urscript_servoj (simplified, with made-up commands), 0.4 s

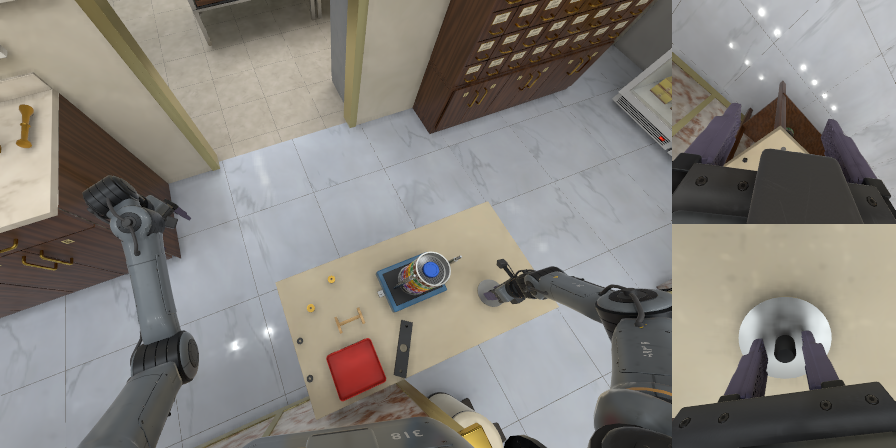R joints 37 55 -116 47 -16 14 -102, 257 -606 26, 0 0 -100, 39 -92 0, 40. L joints 20 14 9 87 26 -111 16, 508 431 332, 0 0 -100, 81 -58 0, 94. Torso joints 646. Base. Camera 216 -6 1013, 36 -4 -93, -11 -99 0
right: servoj([0.6510, 0.9593, -2.0199, 0.8230, -0.2798, 0.2449, -1.7772])
right: rq_move(146)
left: servoj([0.3437, 0.2358, 0.1650, 1.5225, 0.4611, -1.9445, 0.2795])
left: rq_move(0)
set_torso([0.646])
set_base([0.000, 0.000, 0.0000])

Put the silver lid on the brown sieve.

right: servoj([0.6460, 0.9529, -2.0192, 0.8112, -0.2761, 0.2490, -1.7759])
right: rq_move(255)
